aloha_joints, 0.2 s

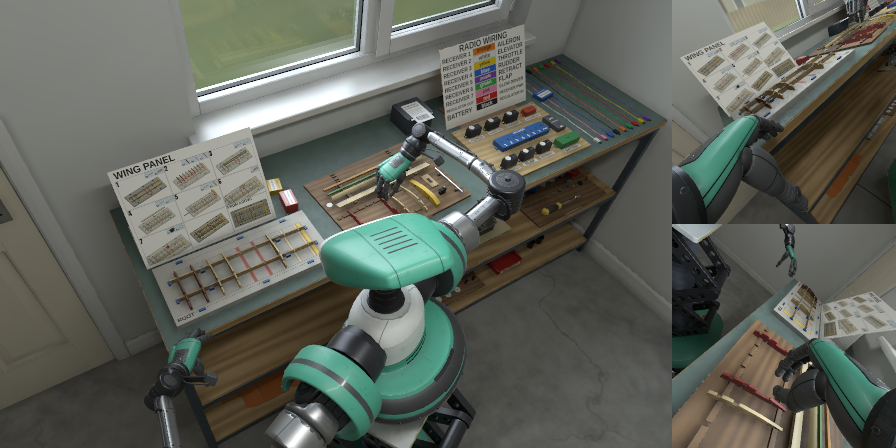R joints 88 112 -85 93 136 -83 -90, 306 -518 940, 3 8 -100, 39 92 8, 12, tips 15 33 124, 23 60 125, 6 60 126, -10 40 66, -21 39 60. L joints 49 85 -58 118 124 -36 -42, 423 205 873, -4 -36 -93, -62 74 -26, 96, tips 15 12 123, 21 -106 124, 4 -106 125, -13 -107 122, -28 -104 102. Torso joints 221. Base. Camera -156 567 2106, 34 -57 -75, -84 -55 4
[0.847, 1.490, -1.010, 2.063, 2.170, -0.630, -0.740, 1.00, 0.015, 0.012, 0.123, 0.021, -0.106, 0.124, 0.004, -0.106, 0.125, -0.013, -0.107, 0.122, -0.028, -0.104, 0.102, 1.535, 1.955, -1.486, 1.630, 2.370, -1.452, -1.574, 0.12, 0.015, 0.033, 0.124, 0.023, 0.060, 0.125, 0.006, 0.060, 0.126, -0.010, 0.040, 0.066, -0.021, 0.039, 0.060, 0.221, 0.000, 0.000, 0.000]

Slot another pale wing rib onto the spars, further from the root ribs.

[0.847, 1.490, -1.010, 2.063, 2.170, -0.630, -0.741, 1.00, 0.015, 0.012, 0.123, 0.021, -0.106, 0.124, 0.004, -0.106, 0.125, -0.013, -0.107, 0.122, -0.028, -0.104, 0.102, 1.523, 1.951, -1.514, 1.526, 2.375, -1.503, -1.665, 0.13, 0.015, 0.034, 0.124, 0.023, 0.059, 0.125, 0.006, 0.060, 0.126, -0.010, 0.040, 0.066, -0.021, 0.039, 0.059, 0.221, 0.000, 0.000, 0.000]
